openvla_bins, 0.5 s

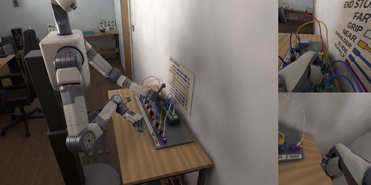R 11 221 1054, 29 93 24, 82 -11 -57, 0, tips 16 40 121, 17 53 122, 7 44 71, -10 40 63, -21 39 57. L 211 69 1447, 71 52 48, 29 41 -87, 10, tips 16 -29 124, 15 -65 125, 7 -43 74, -10 -41 64, -22 -40 57. Base. Camera 850, -4 -88 -48

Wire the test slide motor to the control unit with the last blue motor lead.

127 129 130 123 122 129 22 127 118 132 126 139 131 128 128 132 128 128 131 128 128 131 109 118 114 133 133 130 43 127 128 128 128 129 128 128 128 128 128 129 130 128 129 129 128 128 128
